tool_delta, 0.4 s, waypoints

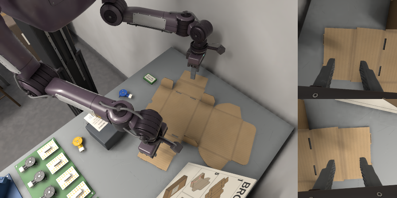R 17 685 232, 13 99 3, -47 9 -88, 44. L 198 685 579, 5 99 -13, -46 -10 -88, 44. Base. Camera 749, -1 84 54, 100 2 0

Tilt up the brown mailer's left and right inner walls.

R498529509500500499499 L500471509501500500500 B500500500
